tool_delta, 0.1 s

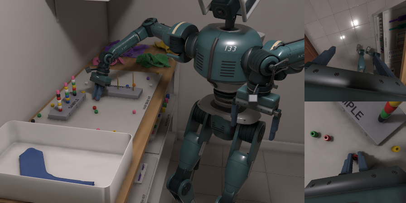R -283 778 1562, -26 92 -28, -75 -1 66, 16. L 302 528 857, 0 100 0, -77 0 64, 110. Base. Camera 805, 0 46 89, 100 -1 0

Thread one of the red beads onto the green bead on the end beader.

R504500487501500497491 B500500500
